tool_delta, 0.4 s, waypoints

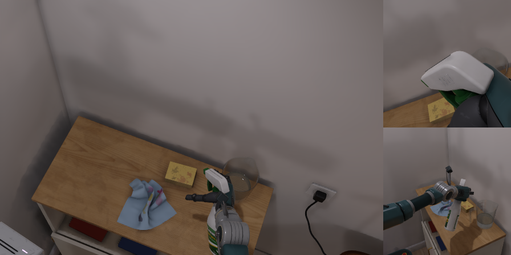R 144 1361 547, -67 55 50, 68 18 71, 96, tips 14 -12 123, 23 106 124, 6 106 125, -10 38 71, -20 36 72. Camera 1598, 7 88 48, 100 -8 0

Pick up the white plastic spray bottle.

R442557443478481515500t501500500i500500500m500500500r499504482l498502478
